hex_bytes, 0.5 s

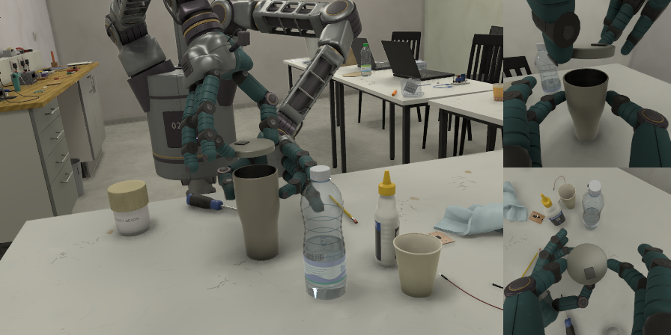R -30 255 962, 30 88 -37, -76 -1 -65, 88, tips 0 -59 232, 37 125 232, 0 57 234, -37 125 232. L -22 369 974, -20 14 -97, -98 1 20, 85, tips 0 56 232, 37 -124 232, 0 -58 234, -37 -128 231. Camera 511, -3 31 95, 100 9 0

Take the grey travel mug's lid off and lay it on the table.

69DAB26B68447FC6EAA378008008008008008008008008008008008008227F97EC8018008008758008BE80F8007977D080071781680079C7CA
